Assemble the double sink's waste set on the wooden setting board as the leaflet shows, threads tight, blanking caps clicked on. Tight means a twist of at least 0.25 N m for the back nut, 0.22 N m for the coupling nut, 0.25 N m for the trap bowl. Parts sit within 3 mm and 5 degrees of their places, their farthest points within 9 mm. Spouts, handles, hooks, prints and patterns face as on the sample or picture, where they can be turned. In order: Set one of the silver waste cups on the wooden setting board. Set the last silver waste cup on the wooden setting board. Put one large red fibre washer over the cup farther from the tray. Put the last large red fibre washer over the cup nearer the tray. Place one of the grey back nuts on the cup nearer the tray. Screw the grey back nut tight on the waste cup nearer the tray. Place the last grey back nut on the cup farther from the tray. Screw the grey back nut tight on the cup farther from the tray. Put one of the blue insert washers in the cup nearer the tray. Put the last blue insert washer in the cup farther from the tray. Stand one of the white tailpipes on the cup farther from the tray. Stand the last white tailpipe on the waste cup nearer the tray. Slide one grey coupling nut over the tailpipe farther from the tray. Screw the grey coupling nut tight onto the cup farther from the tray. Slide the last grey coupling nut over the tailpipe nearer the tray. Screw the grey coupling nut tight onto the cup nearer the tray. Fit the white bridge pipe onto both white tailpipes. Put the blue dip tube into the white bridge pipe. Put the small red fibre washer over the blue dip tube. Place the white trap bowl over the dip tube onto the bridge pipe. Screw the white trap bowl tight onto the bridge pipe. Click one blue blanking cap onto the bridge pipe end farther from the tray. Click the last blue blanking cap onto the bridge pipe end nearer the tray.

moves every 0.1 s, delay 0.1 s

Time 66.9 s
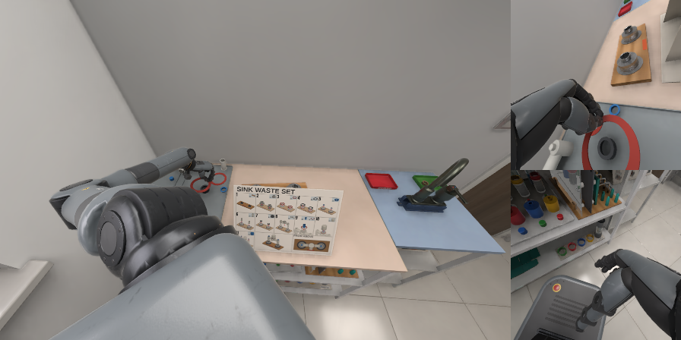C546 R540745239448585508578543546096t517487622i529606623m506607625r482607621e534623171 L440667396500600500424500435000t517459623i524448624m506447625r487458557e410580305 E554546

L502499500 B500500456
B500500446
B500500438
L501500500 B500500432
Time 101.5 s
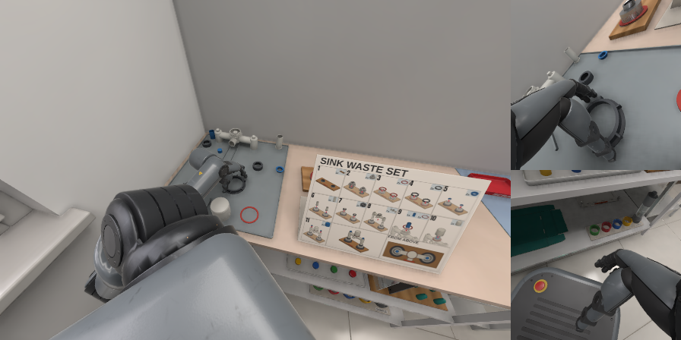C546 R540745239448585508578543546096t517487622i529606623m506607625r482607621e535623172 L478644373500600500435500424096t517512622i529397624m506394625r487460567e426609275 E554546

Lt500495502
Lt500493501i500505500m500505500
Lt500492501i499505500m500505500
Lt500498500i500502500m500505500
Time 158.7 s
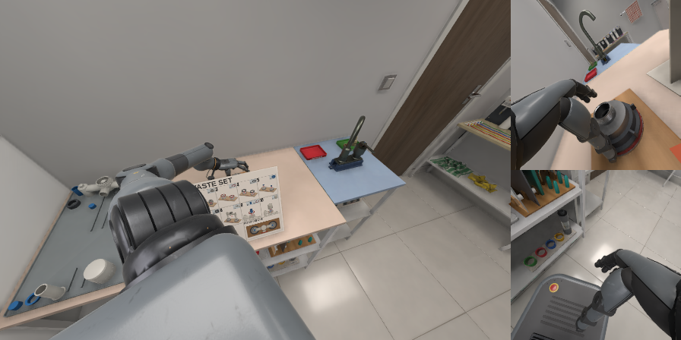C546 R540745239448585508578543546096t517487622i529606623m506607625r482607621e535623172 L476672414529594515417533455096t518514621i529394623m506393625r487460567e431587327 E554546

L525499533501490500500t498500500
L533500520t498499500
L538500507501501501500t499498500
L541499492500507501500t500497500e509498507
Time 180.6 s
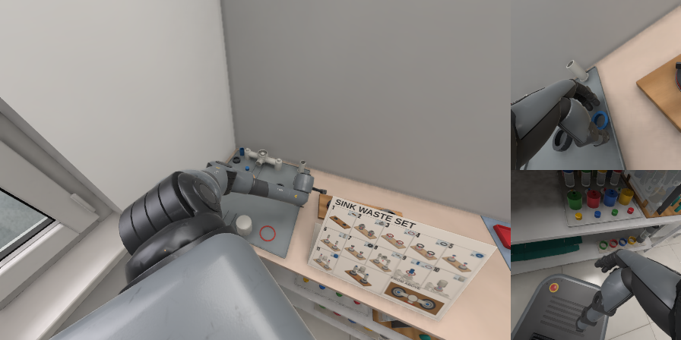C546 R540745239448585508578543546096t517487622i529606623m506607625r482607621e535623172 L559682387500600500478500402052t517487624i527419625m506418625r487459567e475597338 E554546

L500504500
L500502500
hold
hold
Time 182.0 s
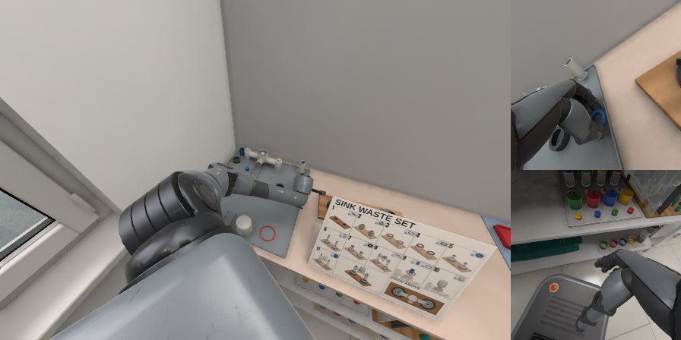C546 R540745239448585508578543546096t517487622i529606623m506607625r482607621e535623172 L559683387500600500478500402031t517478623i526431625m506429625r487459565e475598338 E554546

L504481500500505500500t501488498i499507499r500500497
L509482499500511500500t500490498i500506499m500507498r500500497
L514486499500516500500r500500497
L517489499500518500500i500505499r500500497
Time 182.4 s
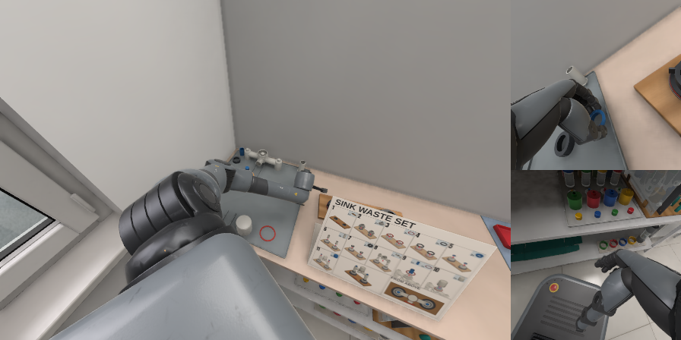C546 R540745239448585508578543546096t517487622i529606623m506607625r482607621e535623172 L563676387500600500467500406031t517479623i525432624m506430624r487459561e474594340 E554546

L518491500500518500500e505489508
L519492499500518500500t501488498r500499497e507489507
L519492499500518500500e508490506
L519493499500518499500e509491506
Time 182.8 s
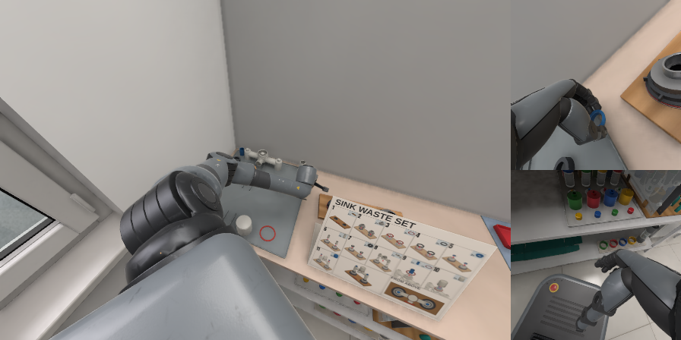C546 R540745239448585508578543546096t517487622i529606623m506607625r482607621e535623172 L570673387499600500443500418031t516479623i525432624m506430624r487459558e476590343 E554546

L519493499500518499500r500499499
L518493497500518500500m500507498
L518492495500518500500
L517492494500518500500t502488498
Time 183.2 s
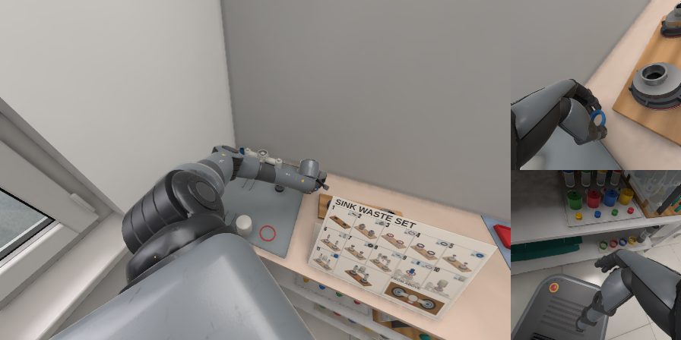C546 R540745239448585508578543546096t517487622i529606623m506607625r482607621e535623172 L579669386500600500423500437031t516479623i525432624m506430624r486458557e481585346 E554546

L516492494500518500500
L516491492500518500500
L516492490500518500500t501486497i500506499
L515492489500518500500t501488498i500505499
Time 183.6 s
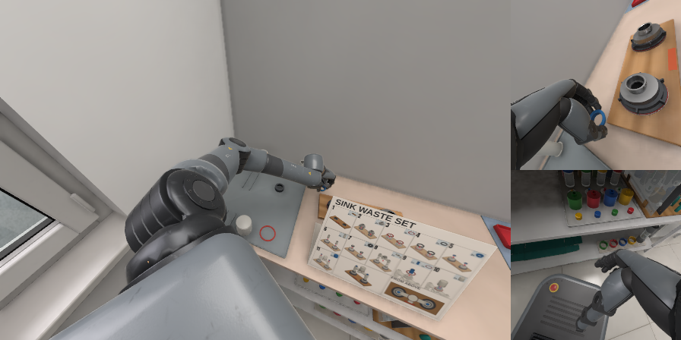C546 R540745239448585508578543546096t517487622i529606623m506607625r482607621e535623172 L586666383500600500408500460031t517479623i525432625m506430624r486458557e487580348 E554546

L514492488500518500500t500489498
L513492486500519501500
L512492485500519501500e516487501
L511493485500518500500
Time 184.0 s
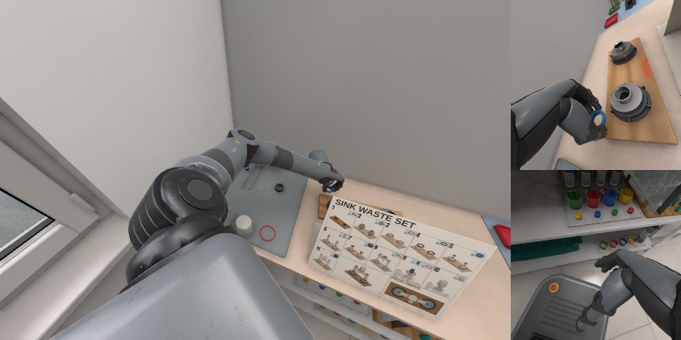C546 R540745239448585508578543546096t517487622i529606623m506607625r482607621e535623172 L592663378500600500401500486031t517479623i525432625m506430624r486458557e493574349 E554546

L510492484500518500500
L510492483500519500500
L510492484500519500500t501488498
L510494484500518501500
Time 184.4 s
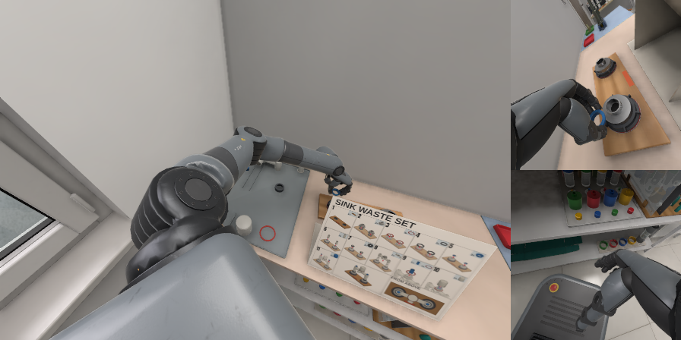C546 R540745239448585508578543546096t517487622i529606623m506607625r482607621e535623172 L597659371500600500401500514031t517479623i525432625m506430624r486458557e498574347 E554546

L510496485501518501500
L509502486500516500500
L507508489500513500500
L504510494500507500500
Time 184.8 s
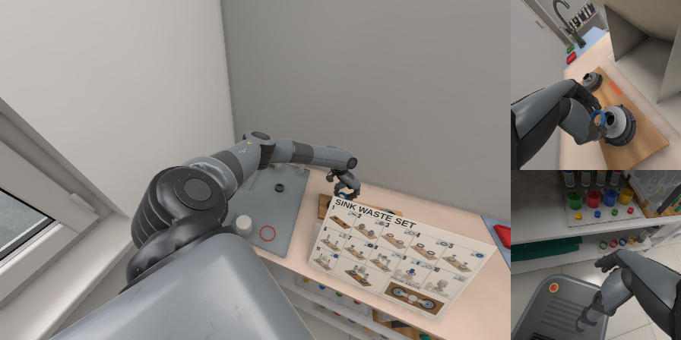C546 R540745239448585508578543546096t517487622i529606623m506607625r482607621e535623172 L601659365500600500407500538031t517479623i525432625m506430624r486458557e505577343 E554546

L501507499
L499505500500500500500
L499503500
L500502500
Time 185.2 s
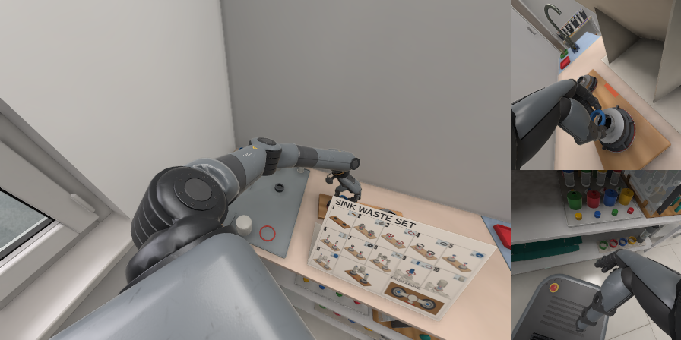C546 R540745239448585508578543546096t517487622i529606623m506607625r482607621e535623172 L601662364500600500409500541031t517479623i525432625m506430624r486458557e507579342 E554546

hold
hold
hold
hold
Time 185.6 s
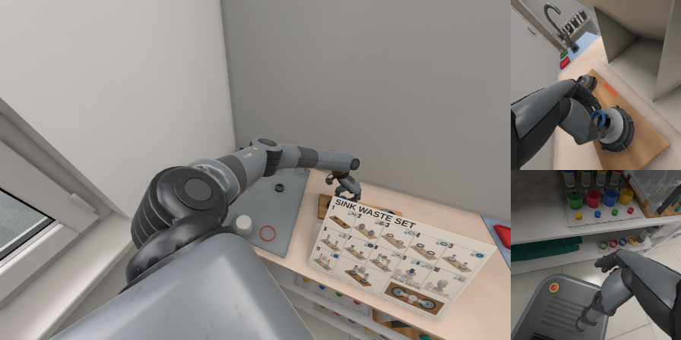C546 R540745239448585508578543546096t517487622i529606623m506607625r482607621e535623172 L601662364500600500409500541031t517479623i525432625m506430624r486458557e507579342 E554546

hold
hold
hold
L499500500
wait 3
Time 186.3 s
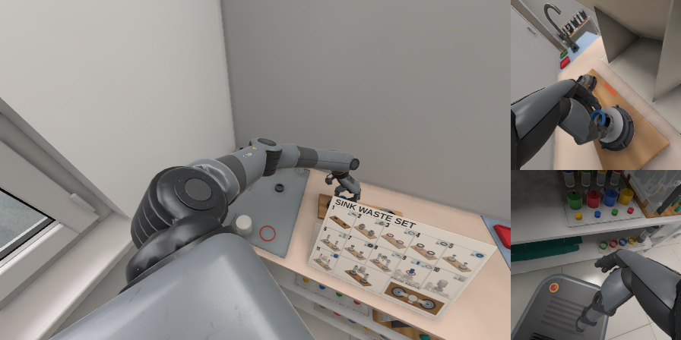C546 R540745239448585508578543546096t517487622i529606623m506607625r482607621e535623172 L601662364500600500409500541031t517479623i525432625m506430624r486458557e507579342 E554546

hold
L500502499499500499500
L500503499498500498500
L500504499498500498500
L500504500498500498500
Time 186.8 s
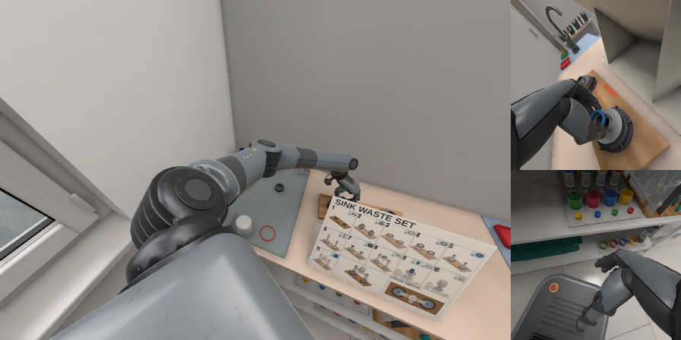C546 R540745239448585508578543546096t517487622i529606623m506607625r482607621e535623172 L601664363502600498409503541031t517479623i525432625m506430624r486458557e507580341 E554546

L500505500
L500505499
L500505499
L500505500
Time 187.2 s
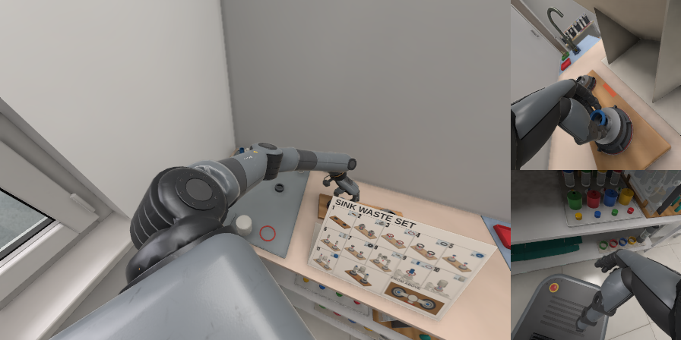C546 R540745239448585508578543546096t517487622i529606623m506607625r482607621e535623172 L601666363503600497409504541031t517479623i525432625m506430624r486458557e508581340 E554546

L500505500
L500504500
hold
L499501500
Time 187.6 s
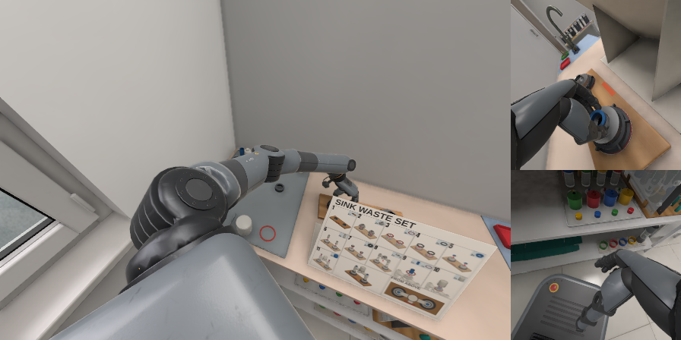C546 R540745239448585508578543546096t517487622i529606623m506607625r482607621e535623172 L601667363503600497409504541031t517479623i525432625m506430624r486458557e509582339 E554546

hold
hold
Lt500492499i500504499m500505499
L500501500t500497500i500501500m500502500
Lt500501500i500499500m500499500
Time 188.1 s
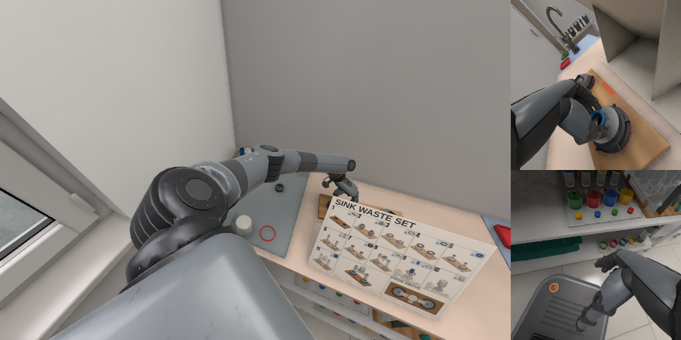C546 R540745239448585508578543546096t517487622i529606623m506607625r482607621e535623172 L601667363503600497409504541031t517479624i525432625m506430625r486458557e509582339 E554546

Lt500501500i500498500m500499500
Lt500502500i500498500m500498500
Lt500502500i500497500m500498500
Lt500505500i501493500m500494500r500501502
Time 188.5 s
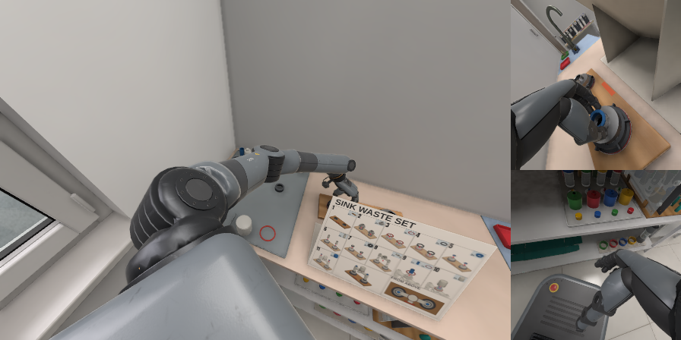C546 R540745239448585508578543546096t517487622i529606623m506607625r482607621e535623172 L601668363503600497409504541036t517481624i526429625m506428625r486458557e509582339 E554546

Lt500506500i501491500m500492500r500501505
Lt500504500r500501505
Lm500497500r500501506
Lr500501505
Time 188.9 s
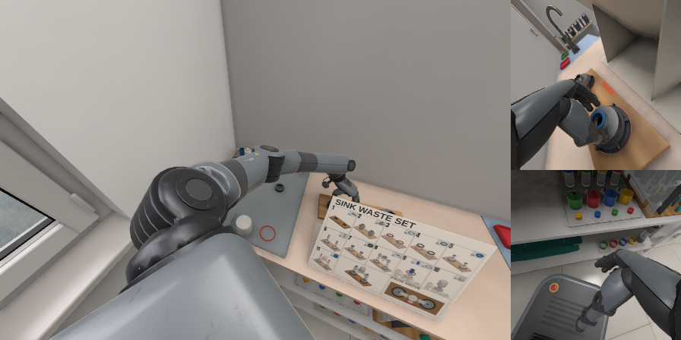C546 R540745239448585508578543546096t517487622i529606623m506607625r482607621e535623172 L601668363503600497409504541049t516486624i527421625m506420625r487459562e509582339 E554546

Lr500501504
hold
Lr500500501
L500498500r500500501
L500490500
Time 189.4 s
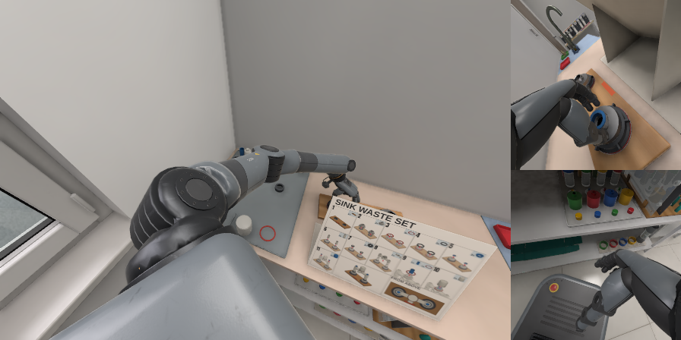C546 R540745239448585508578543546096t517487622i529606623m506607625r482607621e535623172 L601668363503600497409504541050t516486624i527420625m506420625r487460566e509582339 E554546

L500483500e491489510
L500487500
hold
L500499500
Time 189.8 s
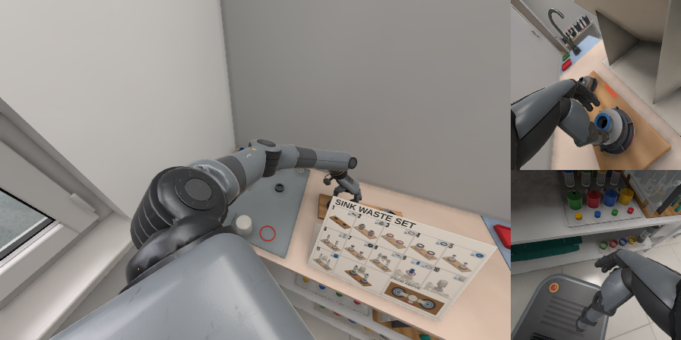C546 R540745239448585508578543546096t517487622i529606623m506607625r482607621e535623172 L601663363503600497409504541050t516486624i527420625m506420625r487460567e507579342 E554546

hold
hold
L501500499500501499500
L503498496500502499500e500505497
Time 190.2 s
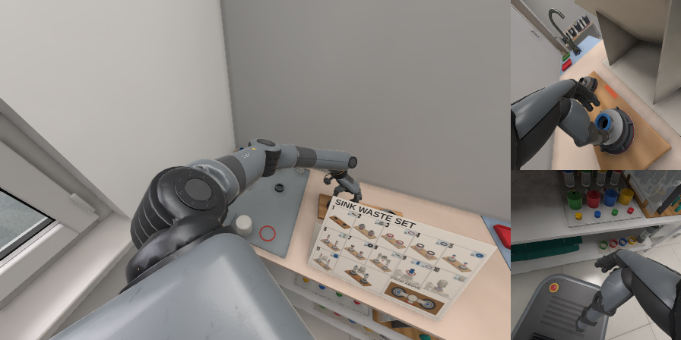C546 R540745239448585508578543546096t517487622i529606623m506607625r482607621e535623172 L601663363503600497409504541050t516486624i527420625m506420625r487460567e507579342 E554546

L506497493500502499500e500510495
L508496493501502499500e501514492
L507497495501502499500e501517489
L504497499e501519488
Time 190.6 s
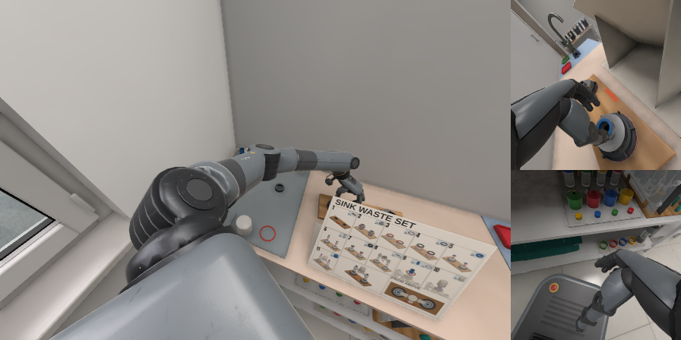C546 R540745239448585508578543546096t517487622i529606623m506607625r482607621e535623172 L604661361505600498411505544050t516486624i527420625m506420625r487460567e507585338 E554546

L499499503e499518487
L494502506500498500500e498518488
L492504507500497501500e498516489
L492504506500497502500e498512492
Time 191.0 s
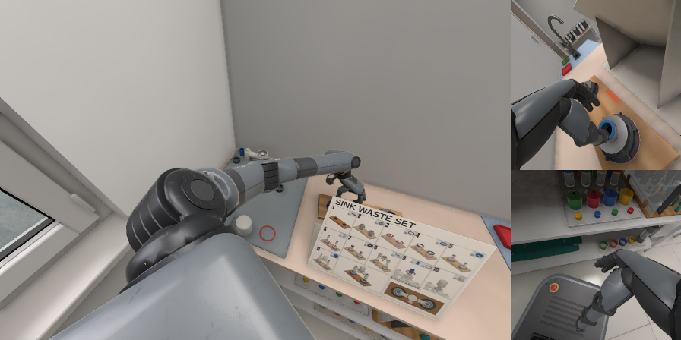C546 R540745239448585508578543546096t517487622i529606623m506607625r482607621e535623172 L603662362505600497410506543050t516486624i527420625m506420625r487460567e507593333 E554546

L495503503e499506495
L498501501e500502498
hold
L500500500
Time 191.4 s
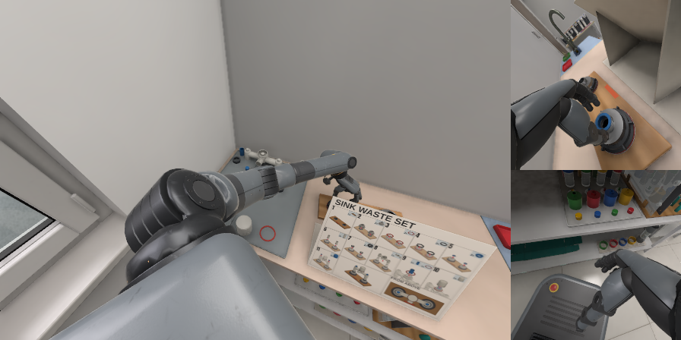C546 R540745239448585508578543546096t517487622i529606623m506607625r482607621e535623172 L601663363503600498409504542050t516486624i527420625m506420625r487460567e506594332 E554546

hold
L499498500t500497500i500503500m500503500
L494489501500498500500t500491500i499508500m500509500
L486481502500495500500t500488500i499512500m500512500
L469485505499490500500t500489500i499512500m500513500
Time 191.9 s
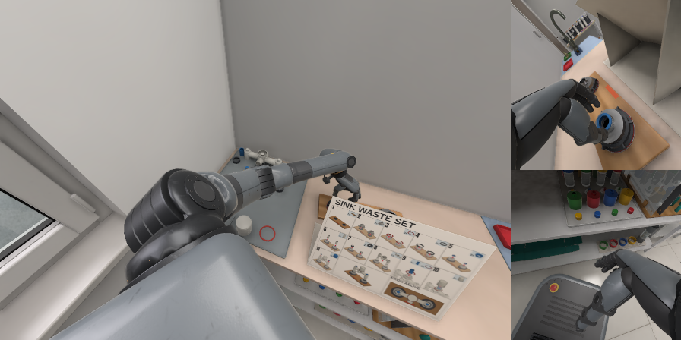C546 R539745239448585508578543546096t517487622i529606623m506607625r482607621e535623172 L598659364503600498408504539035t516479624i526427625m506428625r487460567e500596334 E554546

L453495507499485500500t500489500m500506500
L445502508499482500500t500496500i499506500m500506500
L444503507499482500500t500497500
L446503507500482500500t501497499i500503499m500503499
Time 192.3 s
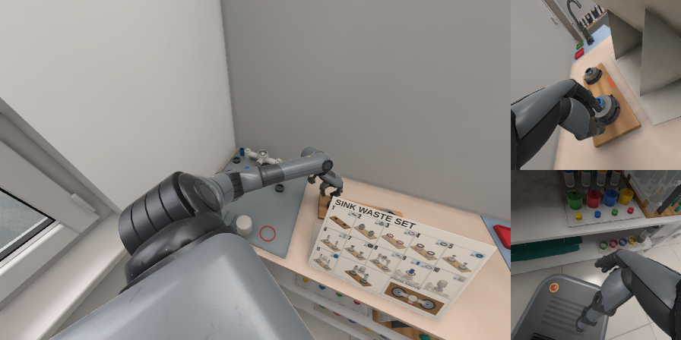C546 R540745239448585508578543546096t517487622i529606623m506607625r482607621e536623172 L577658367504600498401504515018t516471624i525437625m506436625r487460567e474603333 E554546

L446504507500482501500t501489497i500506498m500506498r500500498
L446504507499482501500t500498499i500502499m500502499r500500499
L445504507499482500500t500494499i500503500m500503499r500500498
L445503507499482500500t500504501i500497501m500498501r500500501
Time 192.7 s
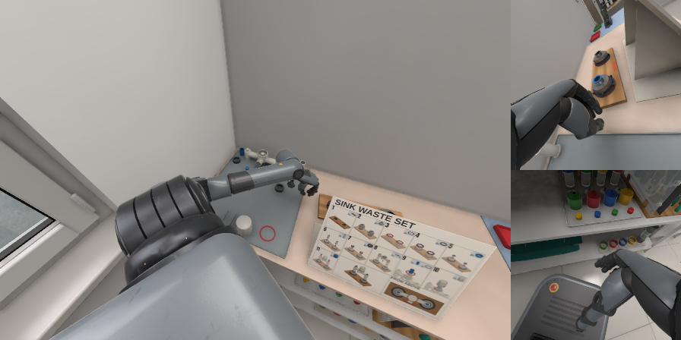C546 R540745239448585508578543546096t517487622i529606623m506607625r482607621e535623172 L553659370504600498401504488008t517465622i525440624m506440624r487460565e450604326 E554546

L446503507500483501500t500503501
L446504505500483501500
L446504503499482501500
L445504502499482501500m500499500
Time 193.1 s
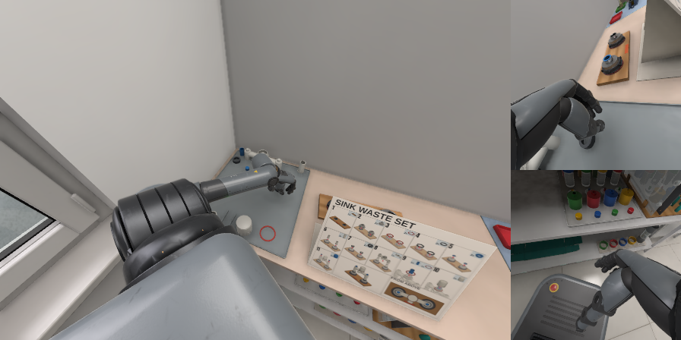C546 R540745239448585508578543546096t517487622i529606623m506607625r482607621e535623172 L530660372504600499408503462013t517468623i525438624m506439624r487460566e432602314 E554546

L446504500500482501500
L445504498500482501500
L445503497500482501500
L446503495500482501500
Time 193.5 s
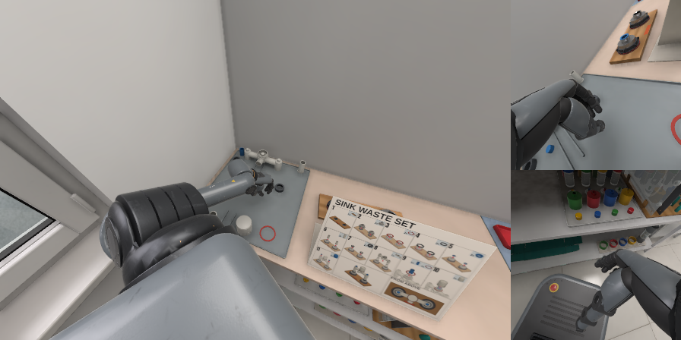C546 R540745239448585508578543546096t517487622i529606623m506607625r482607621e536623172 L506661371503600500421503438014t517468623i525438624m506438624r487460566e420600297 E554546

L446504493499482501500
L446504492499482501500e489496455
L446504492500483501500e492496455
L446504491500483501500
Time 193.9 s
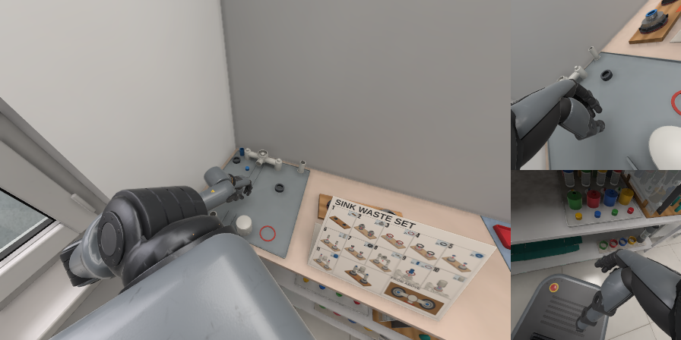C546 R540745239448585508578543546096t517487622i529606623m506607625r482607621e535623172 L482663368503600500440501420014t517468623i525438624m506438624r487460566e415598278 E554546

L446503491500482501500
L446503491500482501500
L446504491499482501500
L447505491499482501500
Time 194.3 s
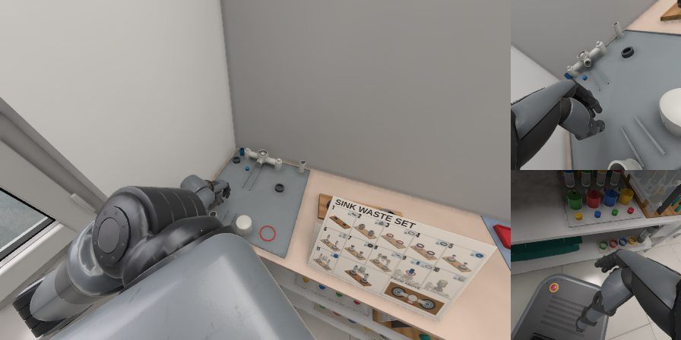C546 R540745239448585508578543546096t517487622i529606623m506607625r482607621e535623172 L459664364502600500464501407014t517468623i525438624m506438624r487460566e414594262 E554546

L449507491500483501500
L456514493500485502500
L467520495500487501500
L483523498500493501500
